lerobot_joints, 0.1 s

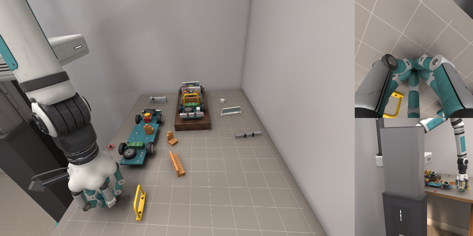R joints 47 52 116 -14 11 -98, 344 -320 23, -2 -4 -100, 42 91 -5, 10, tips 0 -12 145, 12 -4 145, 8 11 145, -8 11 145, -12 -4 145. Torso joints 806. Base. Camera 571 -560 406, -6 84 -55, 99 0 -11
{"j1.pos": 46.9, "j2.pos": 51.6, "j3.pos": 116.5, "j4.pos": -13.9, "j5.pos": 11.3, "j6.pos": -98.3, "grip.pos": 6, "thumb_x.pos": 0.0, "thumb_y.pos": -12.1, "thumb_z.pos": 145.0, "index_x.pos": 11.9, "index_y.pos": -3.7, "index_z.pos": 144.9, "middle_x.pos": 8.5, "middle_y.pos": 10.5, "middle_z.pos": 145.4, "ring_x.pos": -8.3, "ring_y.pos": 10.7, "ring_z.pos": 145.3, "little_x.pos": -12.3, "little_y.pos": -3.7, "little_z.pos": 144.6, "t1.pos": 806.1, "forward.pos": 0.0, "left.pos": 0.0, "turn_left.pos": 0.0}

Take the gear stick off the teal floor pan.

{"j1.pos": 46.9, "j2.pos": 52.6, "j3.pos": 116.1, "j4.pos": -15.5, "j5.pos": 10.4, "j6.pos": -96.5, "grip.pos": 4, "thumb_x.pos": 0.0, "thumb_y.pos": -11.4, "thumb_z.pos": 144.7, "index_x.pos": 10.5, "index_y.pos": -3.1, "index_z.pos": 144.0, "middle_x.pos": 6.5, "middle_y.pos": 8.9, "middle_z.pos": 144.3, "ring_x.pos": -6.6, "ring_y.pos": 9.2, "ring_z.pos": 144.3, "little_x.pos": -10.9, "little_y.pos": -3.5, "little_z.pos": 143.8, "t1.pos": 806.1, "forward.pos": 0.0, "left.pos": 0.0, "turn_left.pos": 0.0}
